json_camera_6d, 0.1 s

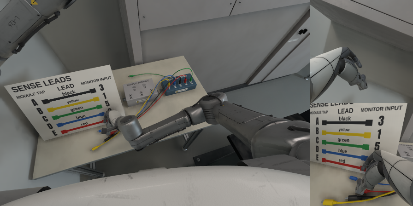R -252 118 698, -55 57 61, -28 -82 50, 17, tips 16 26 122, 18 72 124, 7 47 80, -11 43 72. L -323 -386 412, -56 -2 83, -8 100 -4, 13, tips 16 -30 122, 18 -71 124, 6 -47 80, -11 -44 71. Base. Head -7 58. Camera 696, 0 -53 -85
{"right": {"position": [-0.252, 0.118, 0.698], "rotation": [-0.783, -0.107, -0.613, -0.284, -0.816, 0.504], "gripper": 0.017, "thumb": [0.016, 0.026, 0.122], "index": [0.018, 0.072, 0.124], "middle": [0.007, 0.047, 0.080], "ring": [-0.011, 0.043, 0.072]}, "left": {"position": [-0.323, -0.386, 0.412], "rotation": [0.828, 0.089, 0.554, -0.083, 0.996, -0.036], "gripper": 0.013, "thumb": [0.016, -0.030, 0.122], "index": [0.018, -0.071, 0.124], "middle": [0.006, -0.047, 0.080], "ring": [-0.011, -0.044, 0.071]}, "base": [0.000, 0.000, 0.000], "head": [-0.117, 1.012]}

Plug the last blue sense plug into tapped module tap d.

{"right": {"position": [-0.253, 0.125, 0.707], "rotation": [-0.784, -0.105, -0.611, -0.284, -0.816, 0.503], "gripper": 0.012, "thumb": [0.016, 0.032, 0.120], "index": [0.019, 0.066, 0.121], "middle": [0.007, 0.047, 0.079], "ring": [-0.011, 0.043, 0.071]}, "left": {"position": [-0.323, -0.386, 0.412], "rotation": [0.827, 0.090, 0.555, -0.084, 0.996, -0.037], "gripper": 0.013, "thumb": [0.016, -0.029, 0.122], "index": [0.018, -0.071, 0.124], "middle": [0.007, -0.047, 0.080], "ring": [-0.011, -0.044, 0.071]}, "base": [0.000, 0.000, 0.000], "head": [-0.116, 1.012]}
